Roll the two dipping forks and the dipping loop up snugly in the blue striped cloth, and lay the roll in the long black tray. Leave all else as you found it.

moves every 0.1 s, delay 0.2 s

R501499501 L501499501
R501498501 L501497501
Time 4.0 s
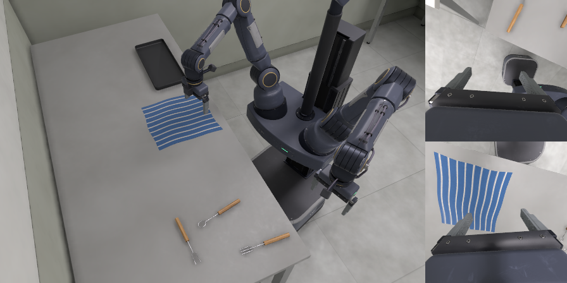C551 R478754501500600500566500425110e520680565 L588744383500600500434500575110e634678445

R500493501e500494500 L501493501e500493500
R500486501e499486500 L500486501e500486500
R501480501e499480500 L500480501e500480499
R501475501e500478500 L501475501e500478500
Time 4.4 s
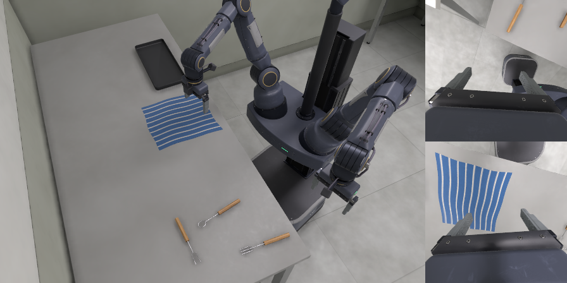C551 R478752501500600500566500425110e520679565 L588742383500600500434500575110e634677445

R501472500e501478500 L501473500e500478500
R501475500e500479500 L500475501e500479500
R500479501e500479500 L501478501e499479500
R500480501e500479500 L501479501e500479500
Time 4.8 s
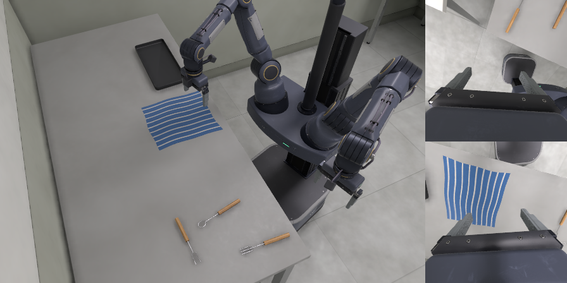C551 R478742501500600500566500425110e520670566 L587732383500600500434500575110e635668445

R501479501e500479500 L500479501e500479499
R501478501e499479500 L501479500e500479499
R501478501e500479500 L501478500e499479500
R500478500e500479500 L501478501e499479500
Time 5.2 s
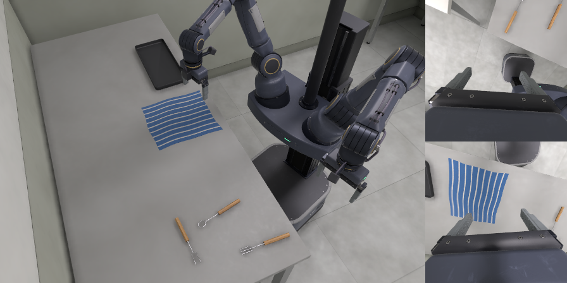C551 R478733501500600500566500425110e520661565 L587723383500600500434500575110e635659445

R500478501e500479500 L500478501e500479500
R501479501e499479500 L501479501e500479500
R501480501e499479500 L501480501e500479500
R501481501e499479500 L500481501e500479500
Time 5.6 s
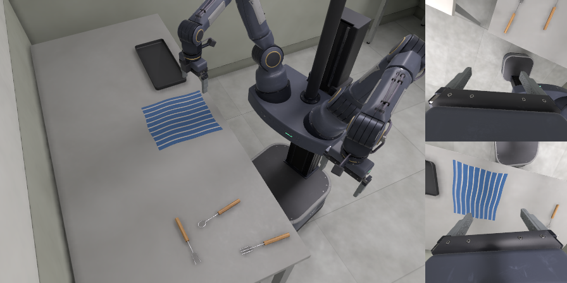C551 R478725501500600500566500425110e520652565 L588715383500600500434500575110e634650445

R501485501e498480499 L500484501e500479499
R501491501e498487499 L501490501e500486499
hold
L501499501
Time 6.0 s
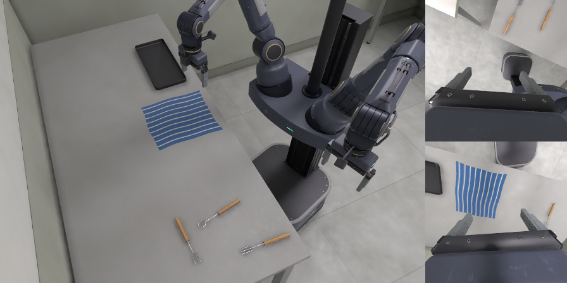C551 R478717501500600500566500425110e520644565 L587707383500600500434500575110e634641445

hold
hold
hold
B501498497
B506489488
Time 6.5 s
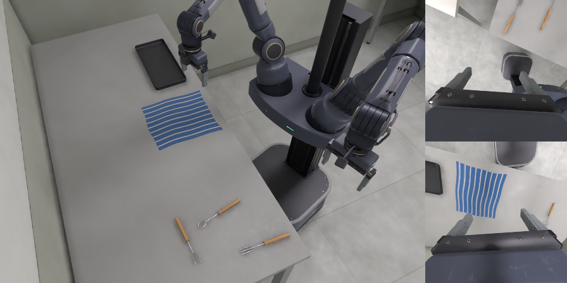C551 R478717501500600500566500425110e520642565 L588706383500600500434500575110e634640445

B513477474
B519464461
B524454450
B527449444
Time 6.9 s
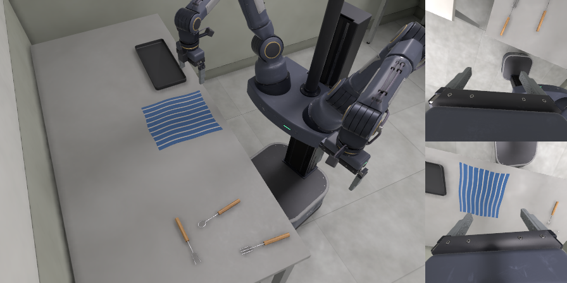C551 R473716507500600500563500423110e517642570 L579707385500600500437500577110e627640446

B528446440
B526448443
B523454449
B519463458
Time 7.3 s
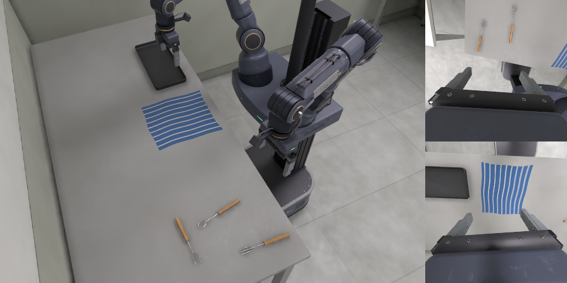C551 R450717537500600500550500413110e504642592 L534706399500600500450500587110e593640451

B514475471
R502498498 B507488486
hold
hold
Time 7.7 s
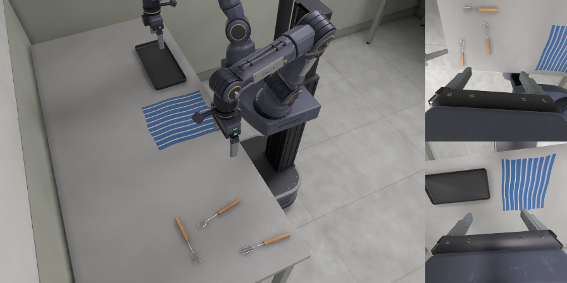C551 R436717563500600500539499408110e497642610 L503706416501600500461500592110e568640460

hold
hold
hold
hold
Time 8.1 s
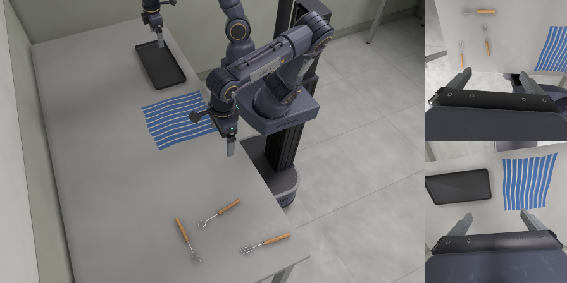C551 R436716563500600500538500408110e497642611 L502706416500600500462500592110e566640460

hold
L512516490500500500492
L523534479500501500484
L528541473
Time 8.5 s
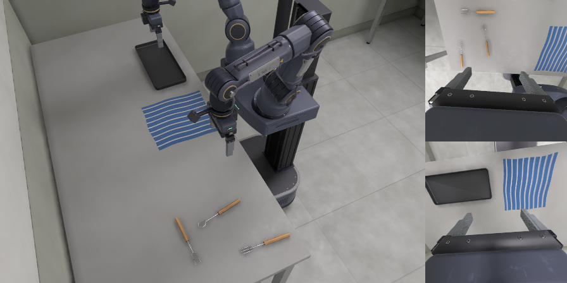C551 R436716564500600500538500408110e496642611 L502707416500600500462500592110e566640460

L528540473500501501475
L528541474
L528541474499501500481
L528540474
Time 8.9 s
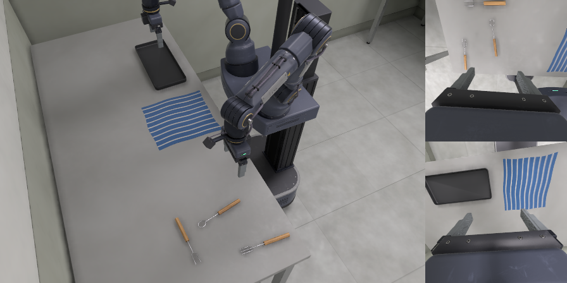C551 R436716563500600500538500408110e496642611 L512722406500600501463499593096e565640458

L528540474499501500493
L528540475
L527540475500501500491
L528541474
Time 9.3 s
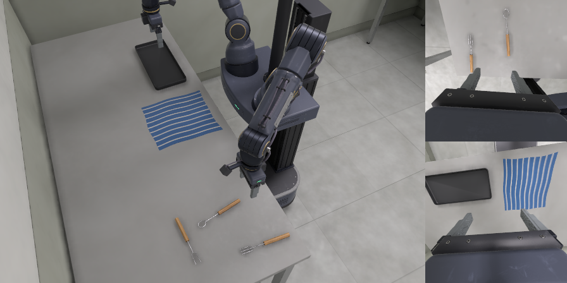C551 R436716563500600500538500408110e496642611 L525742393500600500464500593070e561643452

L528540474499501500492
L528540474
L527540474499501500492
L525539476
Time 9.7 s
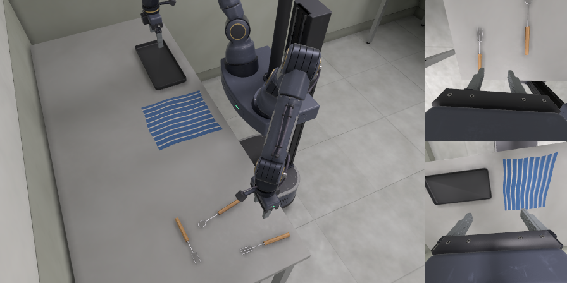C551 R436716563500600500538500408110e496642611 L536760382500600500466500594053e558651440

L523539478500501500500
L517541485
L510541492
L504526497
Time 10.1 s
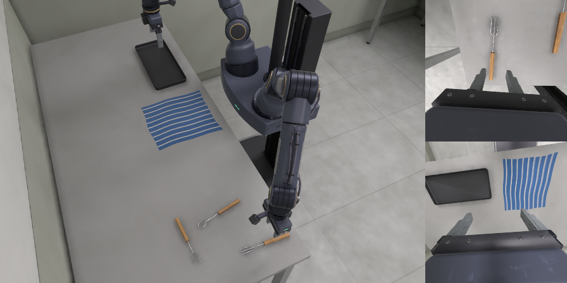C551 R436716563500600500538500408110e496642611 L546777371500600501467499594045e557662428

L502509499
hold
hold
hold
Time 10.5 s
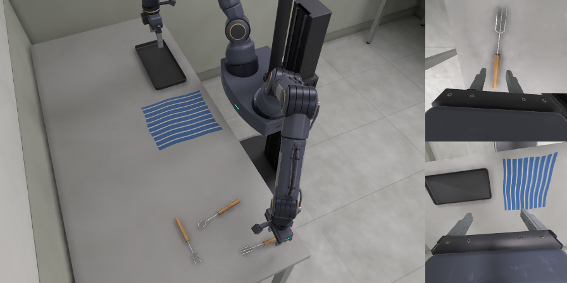C551 R436716563500600500538500408110e496642611 L548787370500600500467500594045e557670422

L500499501
L500498502
hold
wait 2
L499511501499500500497
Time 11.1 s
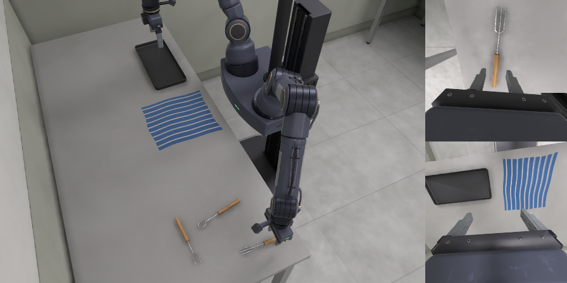C551 R436716563500600500538500408110e496642611 L548786370500600500467500594045e557670422

L498523501
L499526501
L500519500500500501500
L501510501
